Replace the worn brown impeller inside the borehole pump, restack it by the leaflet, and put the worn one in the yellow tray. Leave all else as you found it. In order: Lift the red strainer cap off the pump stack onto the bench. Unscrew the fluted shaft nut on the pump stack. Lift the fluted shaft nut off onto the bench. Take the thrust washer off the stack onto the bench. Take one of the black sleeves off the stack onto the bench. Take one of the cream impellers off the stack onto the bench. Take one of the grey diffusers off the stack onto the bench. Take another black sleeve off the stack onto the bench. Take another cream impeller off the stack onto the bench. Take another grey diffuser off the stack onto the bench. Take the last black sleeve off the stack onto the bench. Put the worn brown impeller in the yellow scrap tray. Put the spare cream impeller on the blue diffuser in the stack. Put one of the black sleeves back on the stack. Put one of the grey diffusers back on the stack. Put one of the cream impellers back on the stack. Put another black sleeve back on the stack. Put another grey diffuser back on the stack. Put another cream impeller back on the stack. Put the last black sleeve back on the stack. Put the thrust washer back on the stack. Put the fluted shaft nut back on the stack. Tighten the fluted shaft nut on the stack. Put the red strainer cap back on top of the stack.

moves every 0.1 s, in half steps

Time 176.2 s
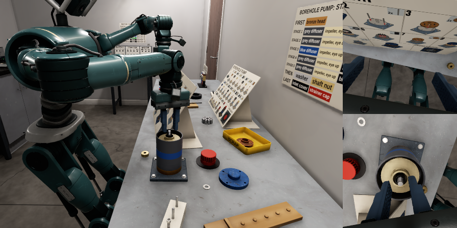C522 R503571406500600500408500461028e456518347 L495545492500600499502499400110e466491561

R533434478e503476505 Le502506501
R553476463
R569522453
R575548448
R573560448
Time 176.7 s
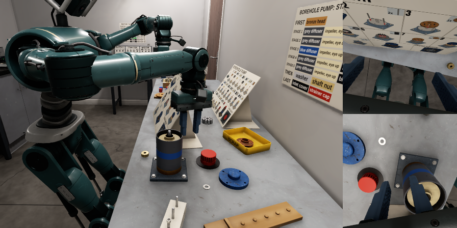C522 R520571394499600500408500461031e459518350 L495545492500600499502499400110e466492561

R565566454
R558574459
R543582468
R530588478
R517590488
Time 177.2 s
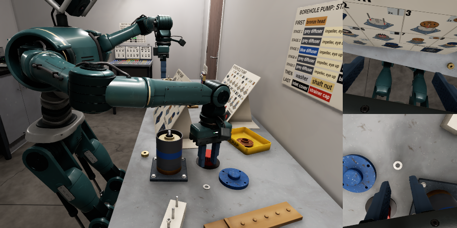C522 R532593385499600500408500461031e464526355 L495545492500600499502499400110e466492561

R508586493
R504572498
R501552498
R500530500
hold
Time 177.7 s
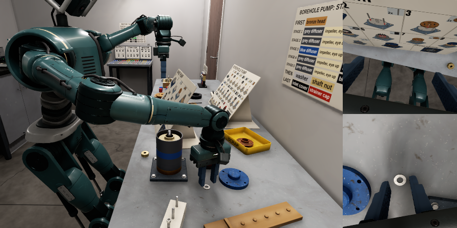C522 R533608385500600500408500461031e466533358 L495545492500600499502499400110e466492561

hold
hold
R500516500
R499530502
R499526502
R500514500
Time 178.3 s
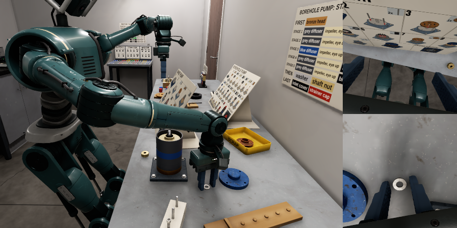C522 R533612385500600500408500461031e466535359 L495545492500600499502499400110e466492561

hold
hold
hold
R500504500500500500487
hold
hold
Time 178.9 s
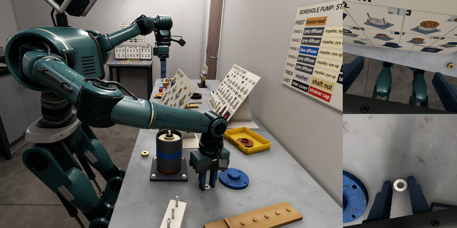C522 R533612385501600500408501461022e466536359 L495545492500600499502499400110e466492561

hold
hold
R497504500499500502495
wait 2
R498492499
R498476499e501482496
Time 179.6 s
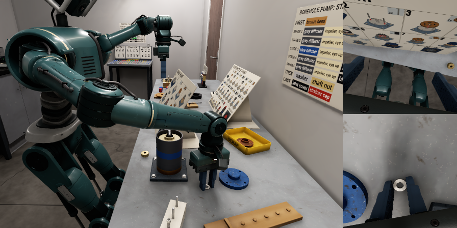C522 R533612385500600500408500461021e466535359 L495545492500600499502499400110e466492561

R500444500
R499416502
R493402505
R486400512
R472406522
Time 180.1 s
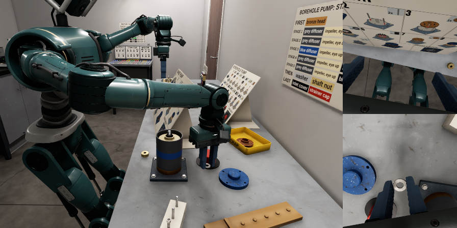C522 R531590386500600500408500461021e464525355 L495545492500600499502499400110e466492561

R459414529
R447424537
R438434542
R432442546
R432448550
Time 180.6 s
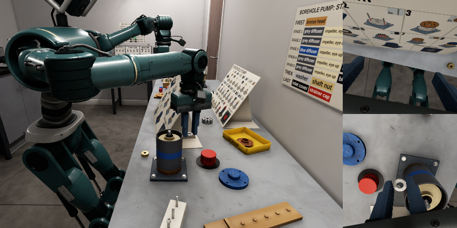C522 R516569397501600499408500461021e458518349 L495545492500600499502499400110e466492561

R432468550e488484490
R434490547e491488492
R458518530
R483536512
R495528503502500501500
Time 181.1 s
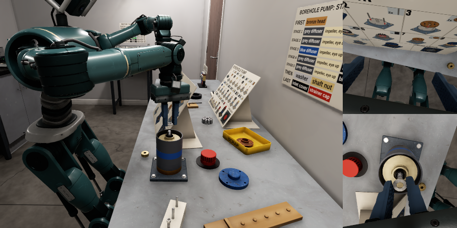C522 R503569406500600499408500461021e456517348 L495545492500600499502499400110e466492561

hold
R500500500
hold
R500502500
R501508498
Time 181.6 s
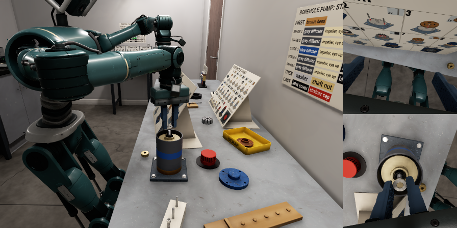C522 R503570406500600500408500461021e456517347 L495545492500600499502499400110e466492561

R503516500
R502524501
R500526500
R500522500
R500516500
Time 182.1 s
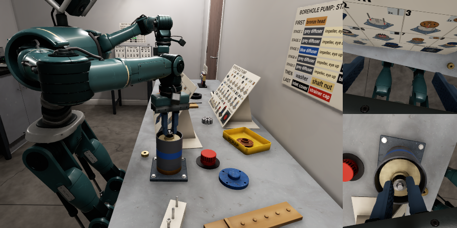C522 R503576406500600500408500461021e456519348 L495545492500600499502499400110e466492561

hold
hold
R500500500500500500510
R500500500500500500509
hold
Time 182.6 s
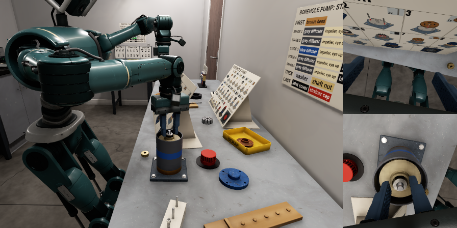C522 R503577406500600500408500461030e456520348 L495545492500600499502499400110e466492561

hold
R500496500
R500482500
R497464503500498500508
R486446514500486500500
R470442527500470500500
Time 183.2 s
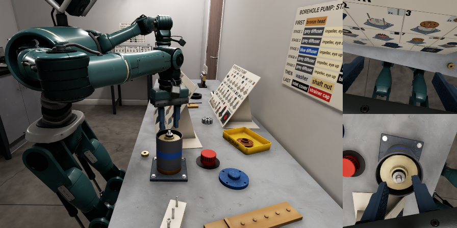C522 R502569408500600500410500457038e456517348 L495545492500600499502499400110e466492561

R453484542500454500500
R442538553500444500500
R439568556499442502500e520520516
R441574555502446501500e523524519
R447578547502452501500e521532522
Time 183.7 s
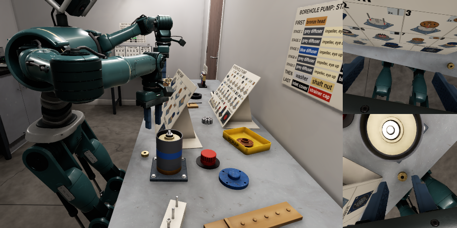C522 R487578422500600500441500419038e461520351 L495545492500600499502499400110e466492561

R457582537500460500500e521536522
R470588527500472500500
R481588518502482501500
R490574510502490501500
R495554503
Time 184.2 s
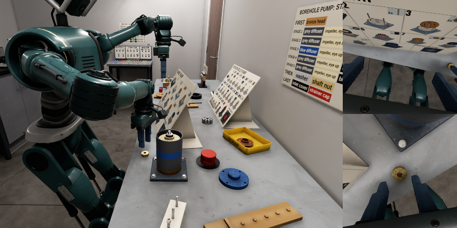C522 R479600428500600500463500407038e465531356 L495545492500600499502499400110e466492561

R498530499
hold
hold
hold
hold
hold
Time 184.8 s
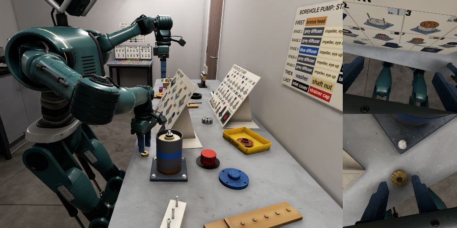C522 R479604428500600500463500407038e464533356 L495545492500600499502499400110e466492561

R502520501
R502538501
R500532500
R500516500
hold
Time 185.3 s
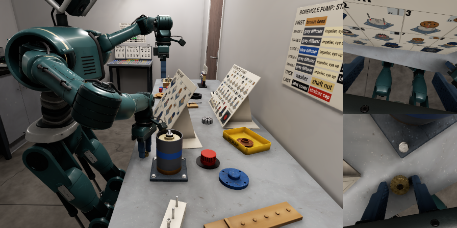C522 R479610428500600500463500407038e464536357 L495545492500600499502499400110e466492561

hold
R500500500500500500485
hold
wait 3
R499500502500500500493
hold
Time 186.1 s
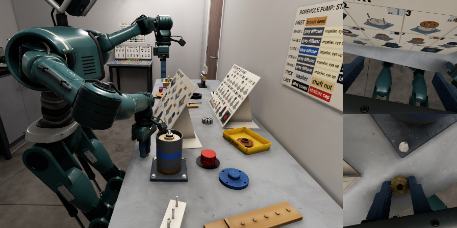C522 R479610429500600500463500407028e465536358 L495545492500600499502499400110e466492561

R500500500
hold
R500498500500500500504
R500488500
R500474500
R500446500
R500420500
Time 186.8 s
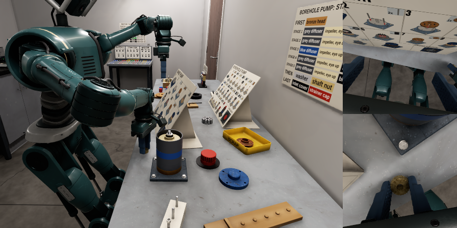C522 R479604429500600500463500407028e464533357 L495545492500600499502499400110e466492561

R503406500500498500500e500450490
R505404497500494500500e499446492
R514406488500484500500
R526412477500472500500
R539420464500456500500
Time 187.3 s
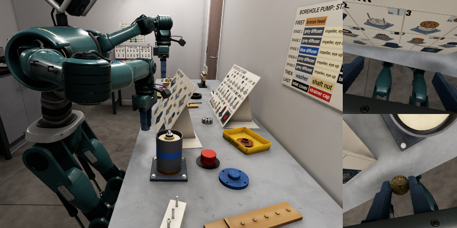C522 R482578426500600500475500403028e463520353 L495545492500600499502499400110e466492561

R550432453499442502500
R558444447499432502500
R562454445500428500500
R562472442501426498500
R557492445500432500500
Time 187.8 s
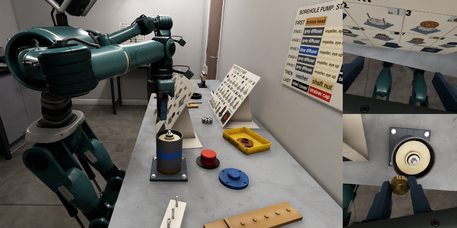C522 R498564411500600500537500407028e457516348 L495545492500600499502499400110e466492561

R538516466500454500500
R516532487500478500500
R503524497498494499500
R500508500
hold
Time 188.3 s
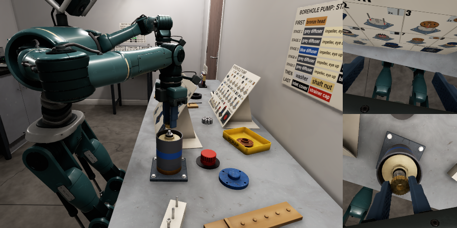C522 R503568406500600500556500417028e456518348 L495545492500600499502499400110e466492561

hold
hold
R502506501
R502514501
R502516501
R500512500
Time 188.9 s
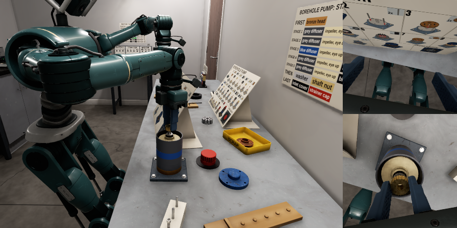C522 R503571407500600500556500417028e457519348 L495545492500600499502499400110e466492561

R500510500
R500510500
R500506500
hold
hold
R501502498500548500500e498492499 Le499500502
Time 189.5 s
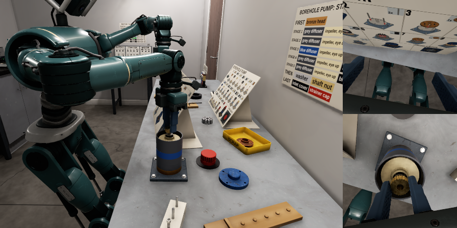C522 R503573407500600500556500417028e457520348 L495545492500600499502499400110e466492561

R501502498500596500500
R501502498498614499500
R501502498498614499500
R500502500498614499500
R500502500498616499500e498498499
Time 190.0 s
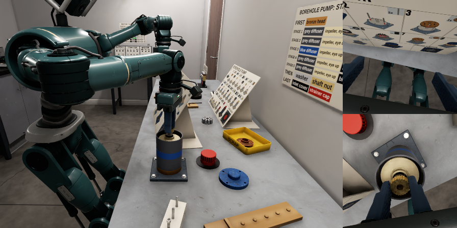C522 R503573406500600500460500409028e456519348 L495545492500600499502499400110e466492561

R500502500498616499500
R500502500500616500500
R500502500500616500500e500498500
R502502501500616500500
R502502501500614500500
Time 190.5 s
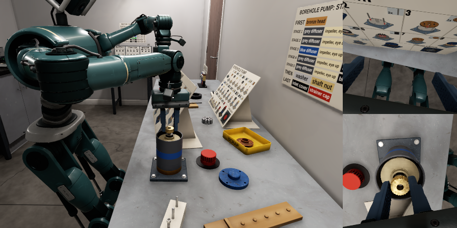C522 R503573406500600500400500494028e456519347 L495545492500600499502499400110e466491561

R502502501499616502500e503496503 Le498502499
R502502501497616500500
R502502501498616499500
R503502503498614499500
R503502503498616499500
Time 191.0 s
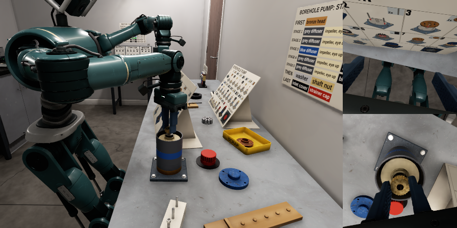C522 R502573406499600500448500586028e456519348 L495545492500600499502499400110e466491561

R503502503500616497500e498496499
R504502501500616497500
R504502501498616499500
R504502501498616499500
R504502501498614499500e503494503 Le500502500
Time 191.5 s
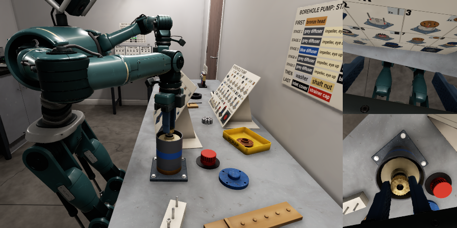C522 R503573407500600500553500585028e456519347 L495545492500600499502499400110e466491561

R504502501497616500500
R503502500497614500500
R503502500498616499500
R504502498498614499500
R504502498498608499500e500496500
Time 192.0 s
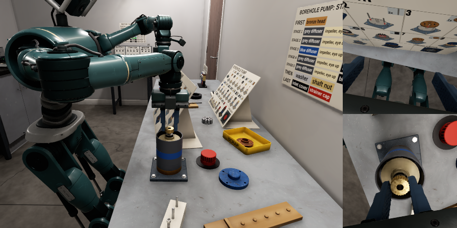C522 R503573407500600500600500492028e457518348 L495545492500600499502499400110e466492561

R503502500498566499500
R503502500500522500500
R501502498500504500500
hold
R501502498500500500510
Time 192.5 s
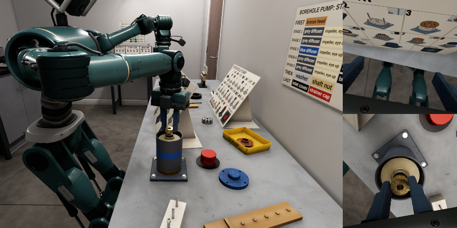C522 R503573407500600500593500463028e457518348 L495545492500600499502499400110e466491561

R501500498500496500508
R501498498500486500500
R500498500500446500500
R500498500500404500500
R500500500500386500500
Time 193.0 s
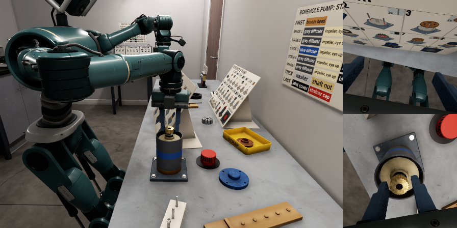C522 R503573407500600500600500502036e457518348 L495545492500600499502499400110e466491561

R500500500500384500500e498494499
R500500500502382501500
R500500500502382501500
R500500500500384500500
R500500500501384498500
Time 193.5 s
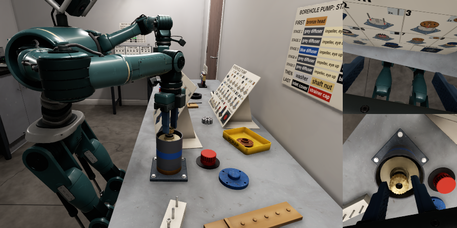C522 R503573407500600500543500590036e457518348 L495545492500600499502499400110e466492561

R500500500502382501500
R500500500502382501500e498494499
R500500500502382501500
R500500500500384500500
R500500500501384498500
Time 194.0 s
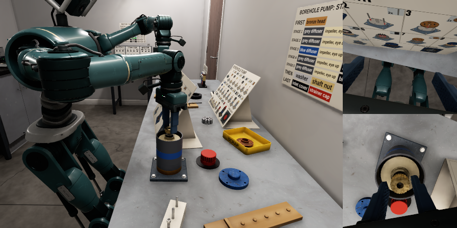C522 R503573407500600500438500578036e457518348 L495545492500600499502499400110e466491561

R500500500503382500500
R500500500502382501500
R500500500500384500500e500498500
R500500500500382500500
R500500500500384500500
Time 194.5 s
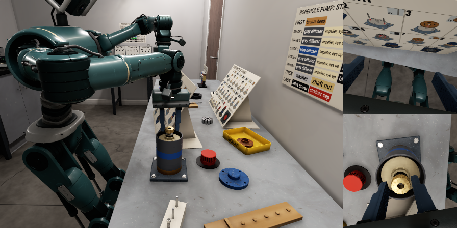C522 R503573406500600500403500477036e456519348 L495545492500600499502499400110e466491561

R500500500502384501500
R500500500502384501500e498498499
R500500500500380500500
R500500500500384500500
R500500500502382501500
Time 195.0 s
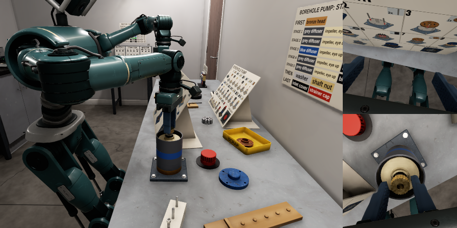C522 R503573407500600500477500403036e456519348 L495545492500600499502499400110e466491561

R500500500502382501500e498498499
R500500500500382500500
R500500500500390500500
R500500500500434500500
R500500500500476500500
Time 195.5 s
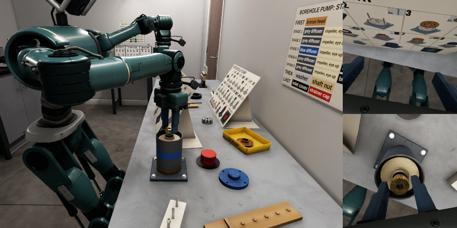C522 R503573407500600500566500425036e457519348 L495545492500600499502499400110e466491561

hold
hold
R500500500500504500487
R500500500500514500500
R500500500500554500500
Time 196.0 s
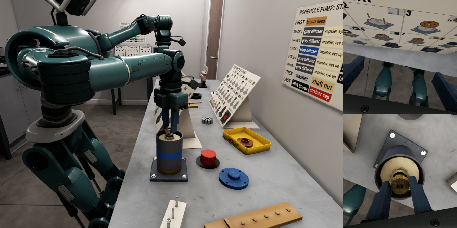C522 R503573407500600500564500424029e457520348 L495545492500600499502499400110e466491561

R501500498500596500500e497494500
R500500500500614500500
R500500500498618499492
R500500500498618499500
R500500500498618499500
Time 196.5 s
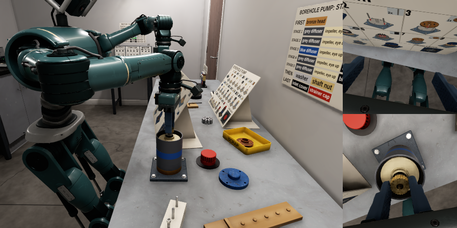C522 R503573406500600500468500405028e456519347 L495545492500600499502499400110e466492561

R500500500497616500500e502494501
R500500500499616502500
R502500501500618500500
R502500501500616500500
R502500501499618502500e502494501 Le498500499
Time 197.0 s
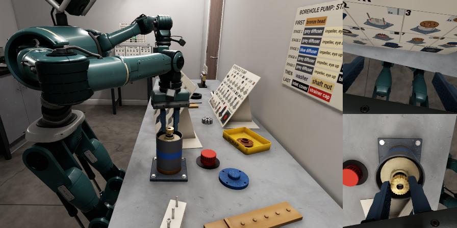C522 R503573406500600500401500487028e456519347 L495545492500600499502499400110e466491561

R502500501497618500500
R502500501498620499500
R502500501500618500500
R503500503498616499500
R503500503498616499500e500494500
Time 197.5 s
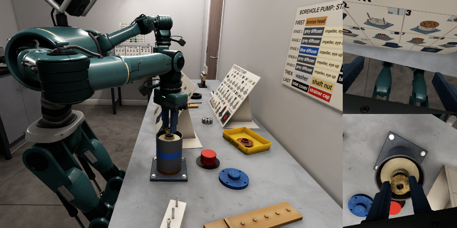C522 R503573406499600500445500583028e456519348 L495545492500600499502499400110e466491561

R504500501500618497500
R503500500498620499500
R503500500498618499500
R503500500498616499500
R503500500497618500500e502496501
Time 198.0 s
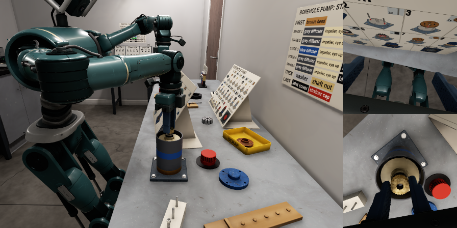C522 R503573407500600501550499586028e456519347 L495545492500600499502499400110e466491561

R503500500497618500500
R503500500497618500500
R503500500497618500500e502494501
R503500500497618500500
R501500498497610500500
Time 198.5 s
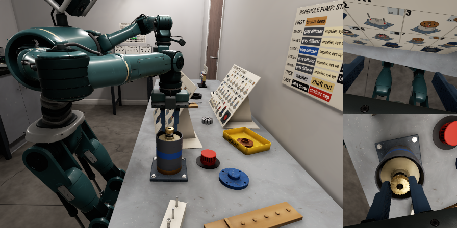C522 R503573407500600500600500492028e456518348 L495545492500600499502499400110e466491561

R501500498500568500500
R501500498500522500500
hold
hold
R501500498500498500510
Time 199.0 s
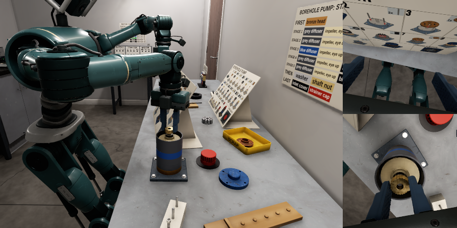C522 R503573407500600500593500463028e456518348 L495545492500600499502499400110e466491561

R501500498500486500508
R500500500500446500500
R500500500500404500500
R500500500500384500500e500498500
R500500500500384500500
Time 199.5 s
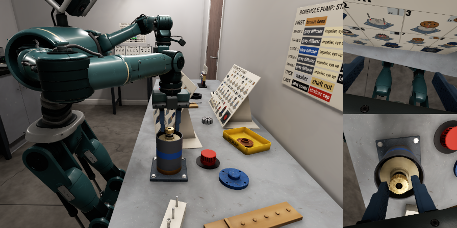C522 R503573406500600500597500524036e456518348 L495545492500600499502499400110e466491561

R499500502500384500500
R500500500502382501500
R500500500502382501500e500496500 Le500502500
R500500500500382500500
R500500500500382500500
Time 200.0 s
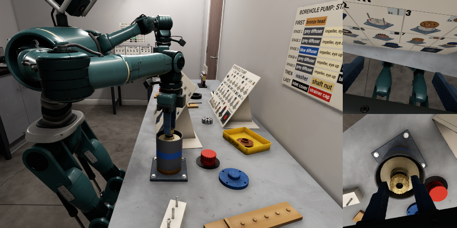C522 R503573407500600500521500598036e456518348 L495545492500600499502499400110e466491561

R500500500502382501500
R500500500502382501500
R500500500501384498500e497498497
R500500500501382498500
R500500500502384501500
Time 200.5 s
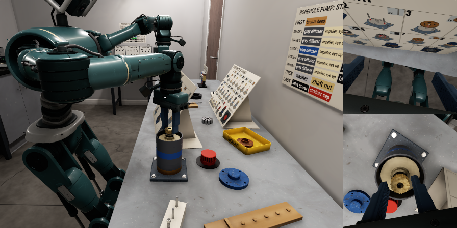C522 R503573407501600500422500563036e456519348 L495545492500600499502499400110e466491561

R500500500502382501500
R500500500500380500500e498494499
R500500500500380500500
R500500500502384501500
R500502500502384501500
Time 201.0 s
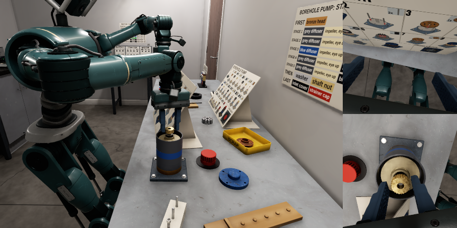C522 R503573407500600500410500457036e456519348 L495545492500600499502499400110e466491561

R500500500500382500500
R500500500500384500500
R500500500502384501500e498498499
R500500500502382501500
R500500500500382500500
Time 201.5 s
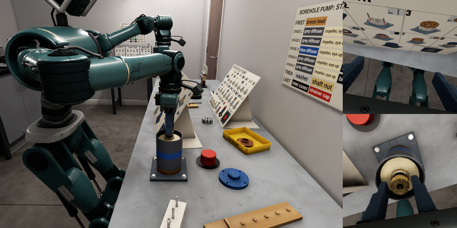C522 R503573406500600500499500400036e456519348 L495545492500600499502499400110e466491561

R500500500500384500500
R500500500502392501500e498498499
R500500500500432500500
R500500500500474500500
R500500500
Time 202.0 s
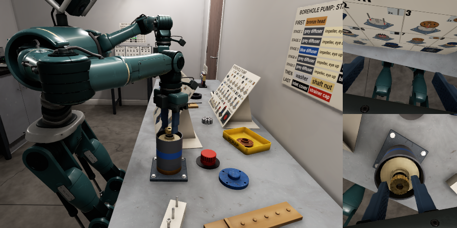C522 R503573407500600500568500427036e457519348 L495545492500600499502499400110e466491561

hold
R500500500500502500487
R500500500500504500500
R500500500500514500500
R500500500500554500500
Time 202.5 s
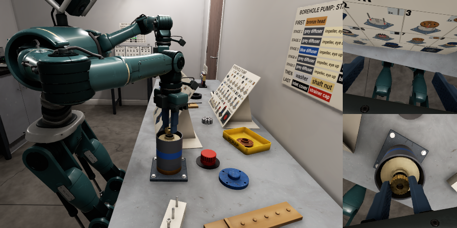C522 R503573407500600500564500423028e457519348 L495545492500600499502499400110e466491561

R500500500498596499500
R500500500498614499492e498496499
R500500500498618499500
R500500500498618499500
R500500500498618499500
